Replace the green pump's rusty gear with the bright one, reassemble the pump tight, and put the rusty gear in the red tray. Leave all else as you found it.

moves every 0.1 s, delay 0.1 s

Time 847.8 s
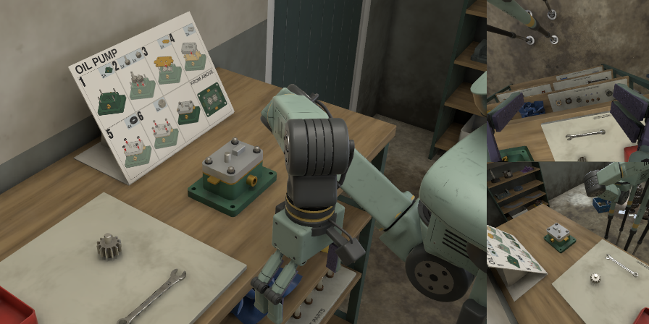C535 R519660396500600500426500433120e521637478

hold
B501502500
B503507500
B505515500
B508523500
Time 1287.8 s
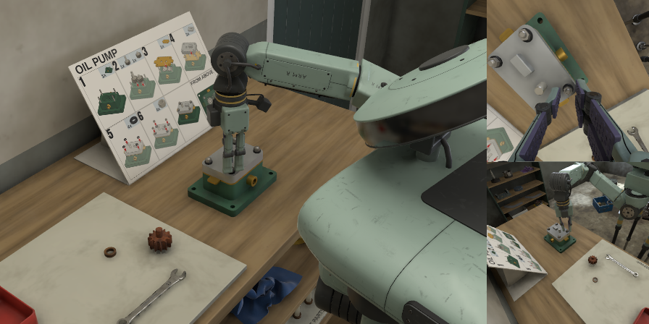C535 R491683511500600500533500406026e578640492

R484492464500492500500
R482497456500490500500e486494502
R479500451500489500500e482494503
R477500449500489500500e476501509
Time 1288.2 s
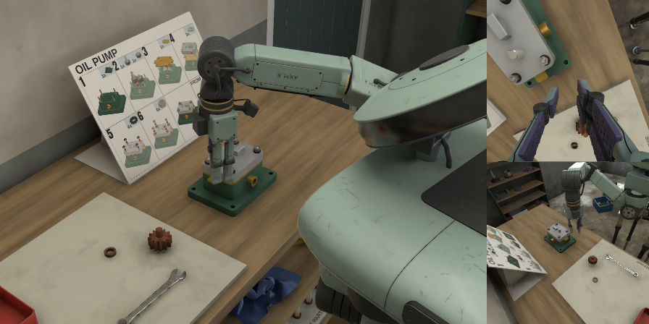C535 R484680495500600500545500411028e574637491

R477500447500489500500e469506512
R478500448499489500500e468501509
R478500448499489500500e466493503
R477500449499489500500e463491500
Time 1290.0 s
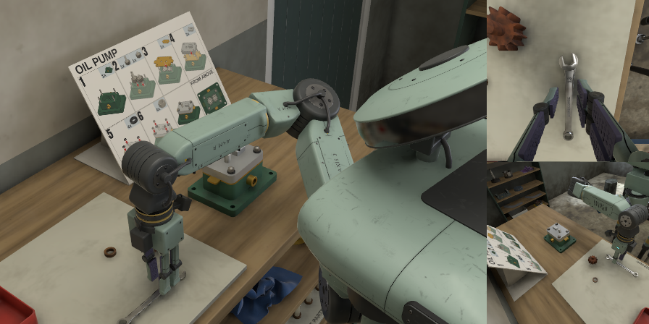C535 R461701442500600500582500443028e530646500

R501512500500502500500
R501512500
R500509500
R500505500
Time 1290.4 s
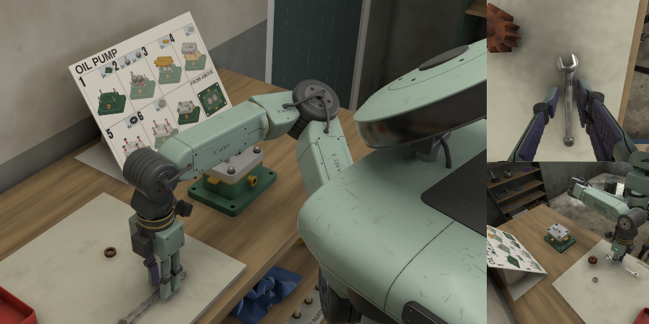C535 R461704442500600500581500441028e530647500

R500502500
R500501500500501500490
R500501500500501500472
R500501500500500500500
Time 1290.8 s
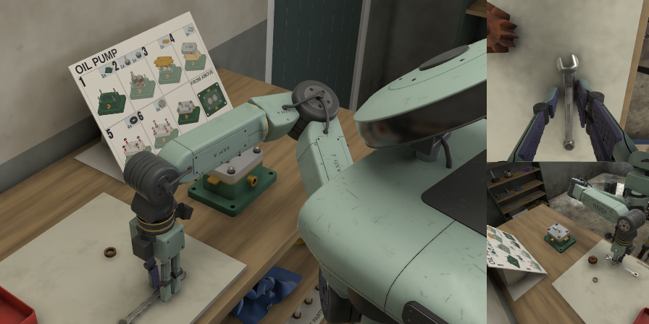C535 R461706442500600500581500441028e530647501

hold
R499500500
hold
hold
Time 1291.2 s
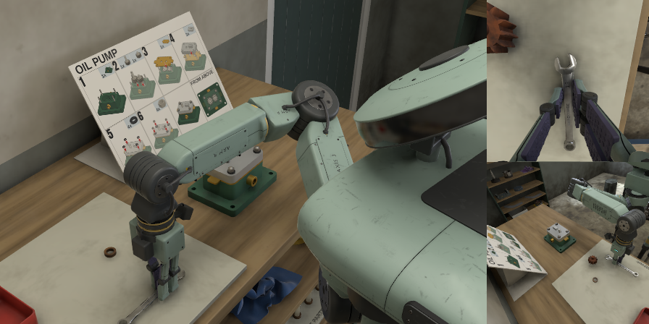C535 R461706442500600500581500441015e530647501

hold
hold
hold
R500494500
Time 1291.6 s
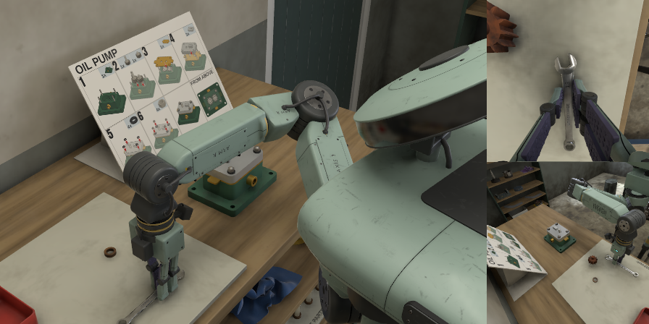C535 R461706442500600500581500441015e530647501

R500487500500499500500
R500483500500494500500
R500480500500487500500e498502501
R500474500500480500500e495504501
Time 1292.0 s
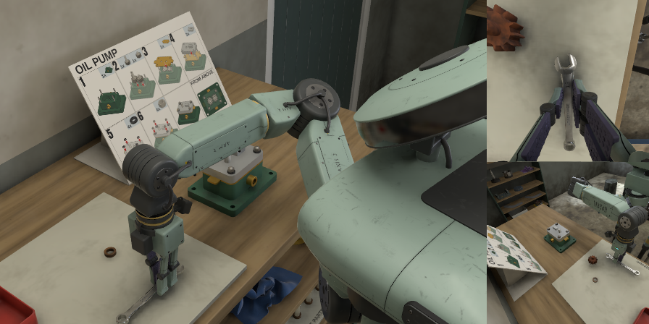C535 R461701442500600500583500444015e530646500

R500468501500474499500
R502460505500466499500
R503457514500461500500
R507468530500457500500e511509506
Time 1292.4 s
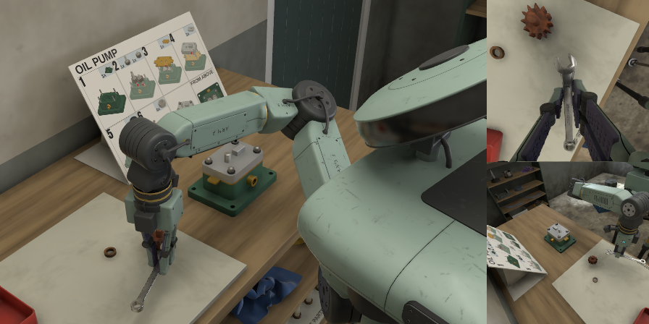C535 R461688443500600500598500479014e528647500

R511484545500456500500e529505507
R513494553500455500500e539502506
R513498557501454500500e543497502
R513500556501454500500e540497500
